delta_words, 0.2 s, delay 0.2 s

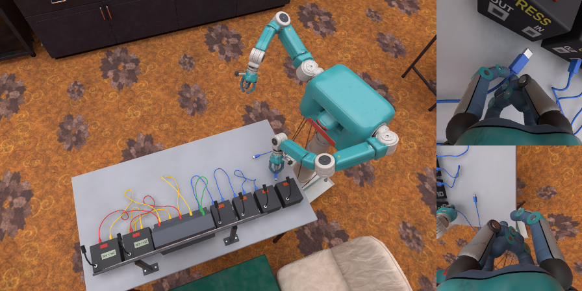R 175 1369 1072, -21 91 -36, 45 42 79, 0, tips 0 18 95, 11 0 123, 0 -16 67, -12 0 123. L 357 1621 682, 1 85 -53, -2 -53 -85, 0, tips 0 -18 95, 8 0 121, 0 16 67, -7 0 121. Base. Camera 1659, 1 88 47, 100 -1 0

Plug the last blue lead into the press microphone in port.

R right 0t500505490i500500500m500500509r501500499 L left 5 down 1 near 5 tipaway 1 ccw 9t500495490i491500495m500500508r509500494 B500500500
